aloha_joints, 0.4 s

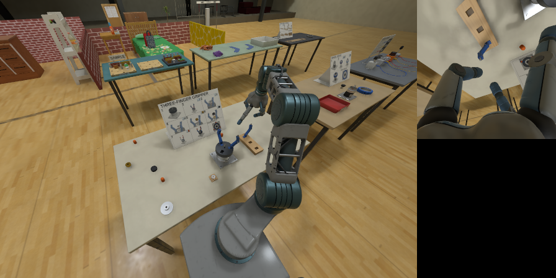R joints 75 -47 22 77 -2 64 -46, 541 -386 227, 25 -12 -96, 92 35 19, 30, tips 0 -25 158, 124 0 138, 0 24 158, -124 0 138. Torso joints 531. Base. Head -24 47. Camera 13 131 724, 63 -28 -73, -40 -92 0
[1.304, -0.816, 0.390, 1.352, -0.031, 1.123, -0.806, 0.19, 0.000, -0.025, 0.158, 0.124, 0.000, 0.138, 0.000, 0.024, 0.158, -0.124, 0.000, 0.138, 0.531, 0.000, 0.000, 0.000, -0.412, 0.812]

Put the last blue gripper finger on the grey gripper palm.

[1.115, -0.548, 0.713, 1.044, 0.010, 1.382, -0.685, 0.18, 0.000, -0.025, 0.157, 0.123, 0.000, 0.139, 0.000, 0.024, 0.158, -0.123, 0.000, 0.139, 0.531, 0.000, 0.000, 0.000, -0.412, 0.812]
